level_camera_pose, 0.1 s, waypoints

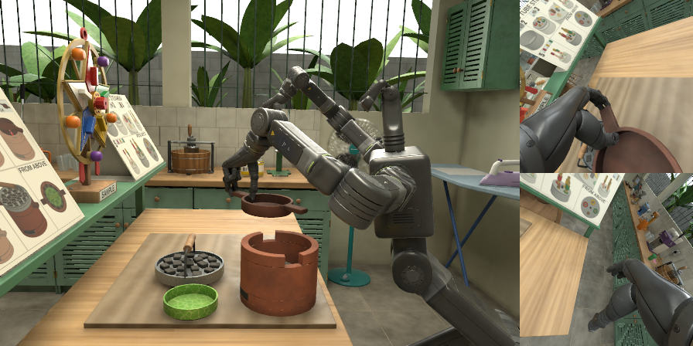R 42 88 1586, 0 100 0, -96 0 29, 96, tips 15 -12 123, 21 106 124, 4 106 125, -13 107 122, -28 104 102. L -42 239 1052, 1 100 0, 74 -1 -67, 51, tips 15 -12 125, 24 -79 125, 6 -79 125, -10 -42 56, -22 -42 51. Base. Camera 442, 0 17 99, 100 -3 0
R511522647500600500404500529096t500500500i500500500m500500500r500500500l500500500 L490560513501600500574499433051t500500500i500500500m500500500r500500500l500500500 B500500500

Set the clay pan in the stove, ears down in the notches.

L500560493502600498548497413038t502471494i499514498m500515496r500501501
